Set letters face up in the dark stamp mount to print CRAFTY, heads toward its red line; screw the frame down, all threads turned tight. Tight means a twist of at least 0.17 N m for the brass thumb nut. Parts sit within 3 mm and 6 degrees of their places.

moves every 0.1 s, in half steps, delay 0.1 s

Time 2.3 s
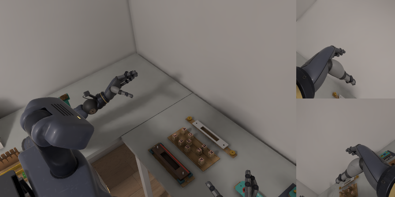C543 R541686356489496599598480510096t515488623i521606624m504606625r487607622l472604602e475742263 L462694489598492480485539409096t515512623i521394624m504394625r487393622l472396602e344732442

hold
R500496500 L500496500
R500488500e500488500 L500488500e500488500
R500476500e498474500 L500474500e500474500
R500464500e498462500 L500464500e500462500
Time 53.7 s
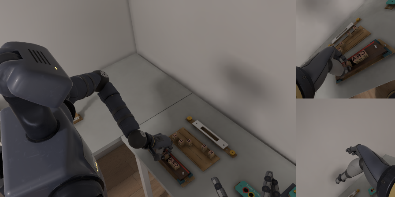C543 R540644332509496600598480491096t515488623i521606624m504606625r487607622l472604602e457700253 L493754432503600505418505443006t516469624i516440626m506456567r490458560l478460554e428677478

hold
hold
Lt500497499i500503499
Lt500501500i500501500
Lt500502500i500498500
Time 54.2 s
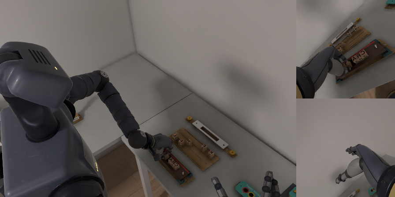C543 R540644331509496600598480491096t515488623i521606624m504606625r487607622l472604602e457700253 L493754432503600505418505443006t516469624i515439626m506456567r490458560l478460554e428677478

Lt500503500i500497500
Lt500504500i499496500
Lt500504500i499493500m500500502r500501502l500500501
Lt500502500i500495500m500501503r500502503l500500502
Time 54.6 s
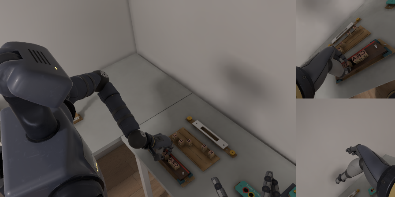C543 R540644331509496600598480491096t515488623i521606624m504606625r487607622l472604602e457700253 L493754432503600505418505443012t516473624i515436626m506456567r490458560l478460554e428677478

Lm500500505r500502503
Lm500501503r500501503l500500502
Lm500500502
L500498500m500500502r500500502l500500502
L500494500
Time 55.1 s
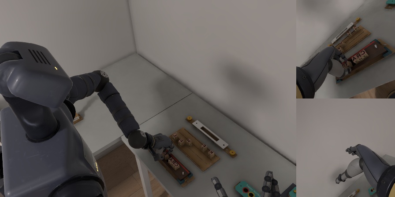C543 R540644331509496600598480491096t515488623i521606624m504606625r487607622l472604602e457700253 L493754432503600505418505443015t515474624i515431626m506457572r490460564l478460557e428677478

L500484500r500500501l501501502
L500472500i500501499e504484507
L519466504e514478507
L553468511
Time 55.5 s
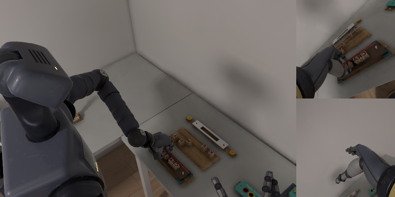C543 R540644332509496600598480491096t515488623i521606624m504606625r487607622l472604602e457700253 L493751432503600505418505443015t515474624i515432626m507457574r490460565l479461559e428676479

L583482517498500502500
L601498522496500503500
L607506522494500501500e559492479
L607508524494498501500e562492475
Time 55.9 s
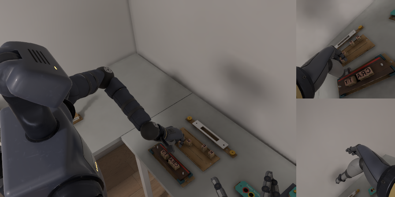C543 R540644331509496600598480491096t515488623i521606624m504606625r487607622l472604602e457700253 L509747436501600504418504443014t515474624i516433625m507457574r490460566l479461559e436673477

L601508524496498501500e559496471
L590508520496500501500
L571506516
L547504510
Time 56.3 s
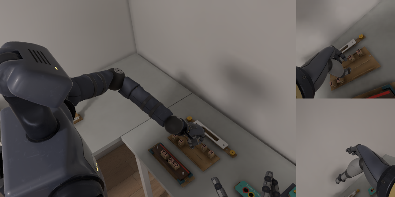C543 R540644331509496600598480491096t515488623i521606624m504606625r487607622l472604602e457700253 L530749440500600500418500443014t515474624i516433625m507457574r490460566l479461559e449672471

L524502505500498500500
L509502502
hold
hold
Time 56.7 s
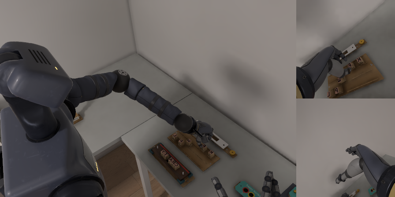C543 R540644331509496600598480491096t515488623i521606624m504606625r487607622l472604602e457700253 L537750442500600500419500442014t515474624i516432625m507457574r490460566l479461559e453673468

hold
L500510500
L500520502500500498500
L500528500
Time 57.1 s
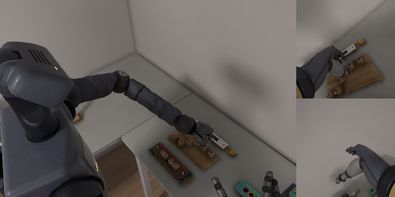C543 R540644331509496600598480491096t515488623i521606624m504606625r487607622l472604602e457700253 L537751442500600500419500442014t515474624i516432625m507457574r490460566l479461559e453673468

L500528500
L500520500
L500512500
L500506500
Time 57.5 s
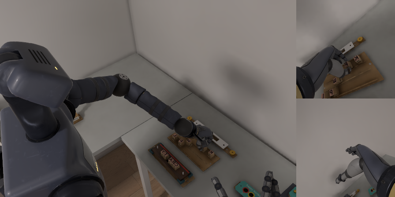C543 R540644331509496600598480491096t515488623i521606624m504606625r487607622l472604602e457700253 L538756442501600500419500442014t515474624i516432625m507457574r490460566l479461559e453676466

hold
hold
Lt500496500i500502500
Li500503500
Lt499496500
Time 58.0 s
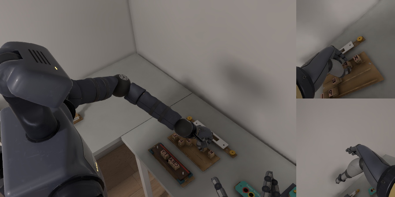C543 R540644331509496600598480491096t515488623i521606624m504606625r487607622l472604602e457700253 L538757442501600500419500442012t516472624i516433625m507457574r490460566l479461559e453677466

Lt500496500i500503500
Lt500496500i500503500
Lt500496500i500503500
Lt500496500i500504500
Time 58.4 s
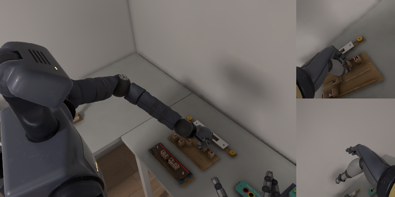C543 R540644331509496600598480491096t515488623i521606624m504606625r487607622l472604602e457700253 L538757442501600500419500442006t515468624i516437625m507457574r490460566l479461559e453677466

Lt500498499i500501499
L500498500t500496499i500504499m500500498r500499498l500500498
L498488500m500500497r500500497
L498476500t500495499i500505499m500500497l500500497e502482510
L500462502m500500497r500500497
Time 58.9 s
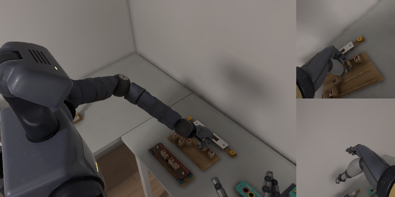C543 R540644331509496600598480491096t515488623i521606624m504606625r487607622l472604602e457700253 L537756442501600500419500442005t515467624i515437625m507457572r491460564l479461558e452676466

L494454499m500500497l500500498
L467458491m500500497l500499498
L437468481r499499499
L413484473e456494532
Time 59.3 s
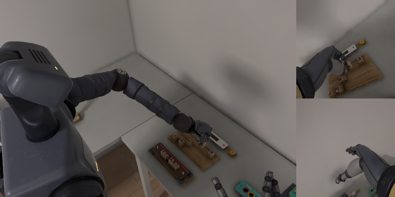C543 R540644331509496600598480491096t515488623i521606624m504606625r487607622l472604602e457700253 L536748441501600500419500442005t515467624i515437625m507457569r491460561l479461556e451672470

L399496468e452500526
L395502467e450506523
L399504468e451510519
L408504470e458510513
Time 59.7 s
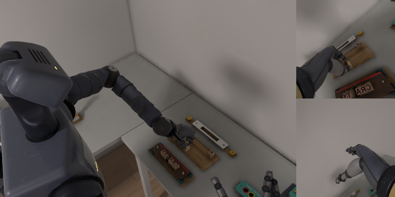C543 R539644332509496600598480491096t515488623i521606624m504606625r487607622l472604602e457700253 L514745435501600500419501442005t515467624i515437625m507457568r490459560l478460555e440672476

L423502475
L445502483
L467502491
L485502495
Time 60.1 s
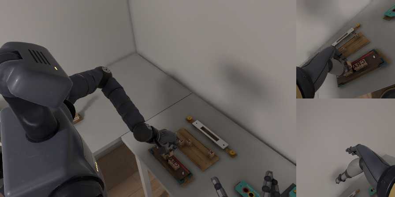C543 R539644331509496600598480491096t515488623i521606624m504606625r487607622l472604602e457700253 L498745430501600500419501442005t515467624i515437625m507457568r490459560l478460555e432674479

L496502499
hold
hold
hold
L502502498502502500500
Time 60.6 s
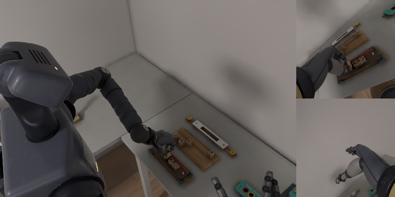C543 R540644331509496600598480491096t515488623i521606624m504606625r487607622l472604602e457700253 L496746429501600500419500442005t515467624i515437625m507457568r490459560l478460555e431674479

L501504496502504498500
L501510496
L500516498
L500520500
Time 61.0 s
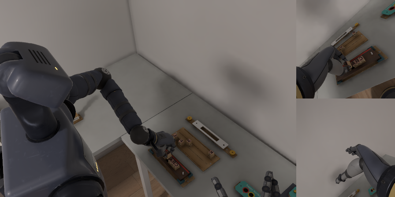C543 R540644331509496600598480491096t515488623i521606624m504606625r487607622l472604602e457700253 L496747428502600500418501443005t515467624i515437625m507457568r490459560l478460555e431675479

L498522500
L500520498
L500518498
L500516500
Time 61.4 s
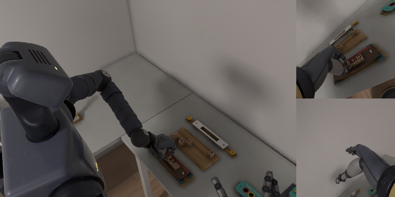C543 R540644332509496600598480491096t515488623i521606624m504606625r487607622l472604602e457700253 L496752428502600500418501443005t515467624i515437625m507457568r490459560l478460555e431677477

L500514502e505500497
L500510500
L500504500
hold
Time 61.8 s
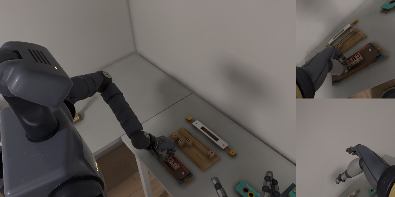C543 R540644332509497600598480491096t515488623i521606624m504606625r487607622l472604602e457700253 L496755428502600500418501443005t515467624i515437625m507457568r490459560l478460555e432678477

hold
L500500500
hold
Lt500496499i500503499r500499499
Lt500499500i500501500r500500499
Lt500501500i500499500r500501500
Lt500502500i500498500r500500501
Lt500504500i500497500
Lt500505500i500496500
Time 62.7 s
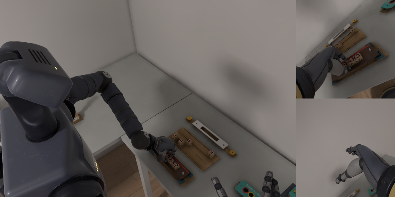C543 R540644331509496600598480491096t515488623i521606624m504606625r487607622l472604602e457700253 L496755428502600500418501443007t515469625i515436625m507457568r490459560l478460554e432678477

Lt500505500i500497500m500500502r500500502l500500502
Ll500501503
Lm500500502r500500502
Lm500500502r500500502l501501503
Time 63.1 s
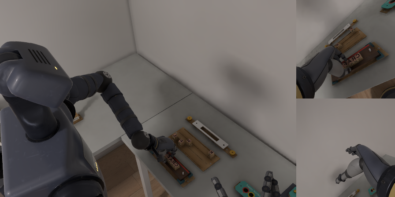C543 R540644331509496600598480491096t515488623i521606624m504606625r487607622l472604602e457700253 L496755428502600500418501443014t515474625i515432625m507457569r490459562l478460556e432678477

Lm500500502r500500502
L500496500m500500502r500500502
L500490500m499500502r500500502
L500476500m499500502
L502466502m500500502
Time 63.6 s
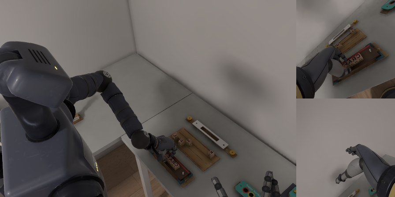C543 R540644331509496600598480491096t515488623i521606624m504606625r487607622l472604602e457700253 L496753428502600500418502443014t515474624i515432625m506457572r490459565l479461559e432677477

L517462513500500502500
L536464523
L540468526500500502500m500499501
L534474524e514476507
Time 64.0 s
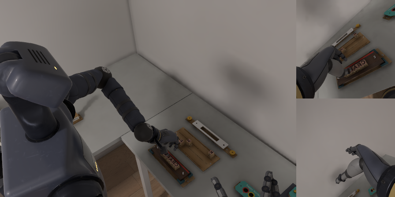C543 R539644331509496600598480491096t515488623i521606624m504606625r487607622l472604602e457700253 L501745431501600501418501443014t515474624i515432625m507457574r490459566l479461559e432674479

L519484512498500502500
hold
hold
hold
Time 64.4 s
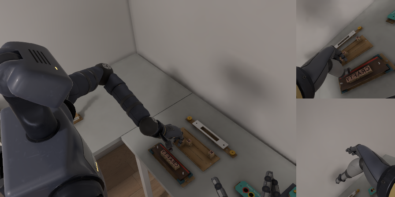C543 R540644331509496600598480491096t515488623i521606624m504606625r487607622l472604602e457700253 L504742434499600500418499443015t515474624i515432625m507456574r490459566l479461559e434670480

hold
Lt500504501i499495501
Lt500516502i499482502
Lt500528501i499474501
Lt501531498i501470497
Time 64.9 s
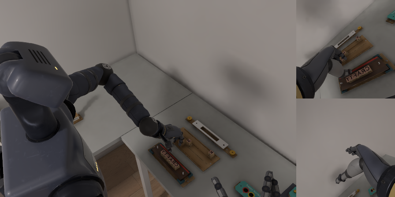C543 R540644331509496600598480491096t515488623i521606624m504606625r487607622l472604602e457700253 L504743434499600500418499443030t514483626i514420627m506456574r490459566l479461559e434670480

Lt501523496i501480496
Li501489497
hold
hold
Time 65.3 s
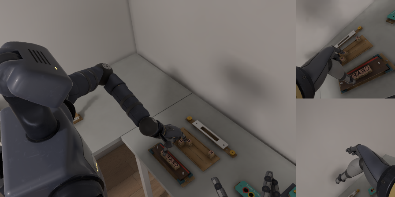C543 R540644331509496600598480491096t515488623i521606624m504606625r487607622l472604602e457700253 L504743434499600500418499443070t515511623i515395624m506456574r490459566l479461559e434670480

hold
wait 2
L526502519t500488502i500512502
L557506537t500484501i500518498
L580506549502498500500t500484496i500516496
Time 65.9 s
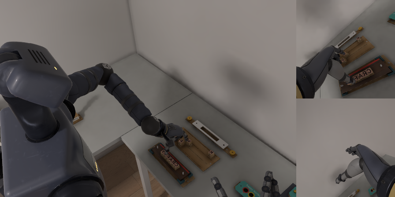C543 R539644331509496600598480491096t515488623i521606624m504606625r487607622l472604602e457700253 L506743435500600500418500443068t515510623i515397624m506456574r490459566l479461559e435670480

L589508555t500488490i500513486e538490488
L594506558t500488483i500511485e544488485
L594506560t500493489i500504492e545492480
L592510558500498498500t500494492i501502495e548496476
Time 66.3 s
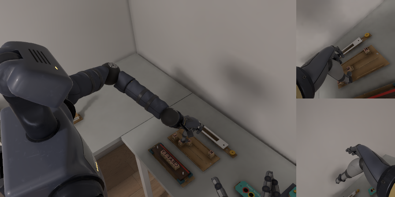C543 R540644331509497600598480491096t515488623i521606624m504606625r487607622l472604602e457700253 L527745448499600501418500443033t516487612i516422610m506456574r490459566l479461559e442668477

L590516557t500498499i500501500m500500499r500500499
L575528547t500498498i500502498m500501500r500501500
L559540537t500498500i500502500m500500499r500500499
L536540523t500501500i500499500m500500501r500500501
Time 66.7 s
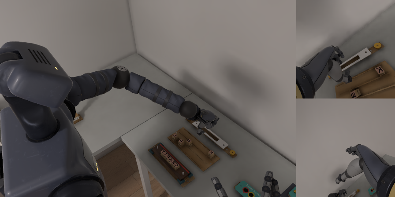C543 R540644332509496600598480491096t515488623i521606624m504606625r487607622l472604602e457700253 L545749459499600500419500442029t516484607i516423608m506457574r490460566l479461559e453669470

L519528512t500500499i500500499
L507514505
L502506502t500500499
L500504500
